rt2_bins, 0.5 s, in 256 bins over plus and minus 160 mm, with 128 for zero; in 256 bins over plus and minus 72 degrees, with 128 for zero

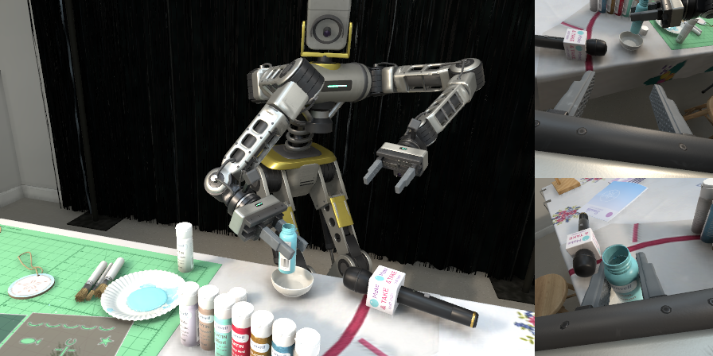R 548 -426 105, 88 32 -35, 34 -94 1, 31. L 465 -126 160, 28 -86 -42, -95 -31 0, 70. Camera 1096 -808 481, -81 47 -34, 49 87 3

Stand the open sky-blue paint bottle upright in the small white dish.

0 131 136 127 129 128 128 192 128 128 128 128 128 128 93
